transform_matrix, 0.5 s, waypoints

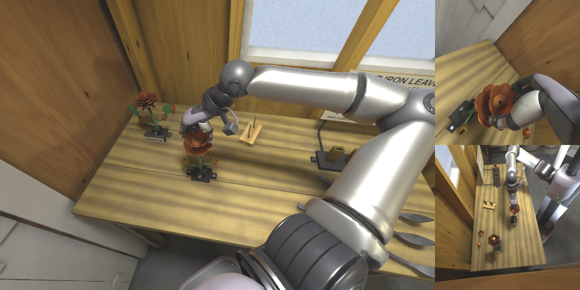R 410 -152 1064, -4 -1 -100, 64 77 -3, 31, tips 13 10 105, 13 70 105, 5 36 60, -8 34 54. Base. Head -31 53. Camera 114 -41 1445, 52 -31 -80, -51 -86 0
matrix: -0.766 0.641 -0.040 0.410 0.642 0.766 -0.012 -0.152 0.023 -0.035 -0.999 1.064; gripper: 0.031; thumb: 0.013 0.010 0.105; index: 0.013 0.070 0.105; middle: 0.005 0.036 0.060; ring: -0.008 0.034 0.054
base: 0.000 0.000 0.000
head: -0.534 0.919

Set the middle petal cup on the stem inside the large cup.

matrix: -0.757 0.644 -0.104 0.410 0.652 0.755 -0.072 -0.152 0.033 -0.123 -0.992 1.054; gripper: 0.028; thumb: 0.013 0.012 0.105; index: 0.013 0.068 0.105; middle: 0.005 0.037 0.061
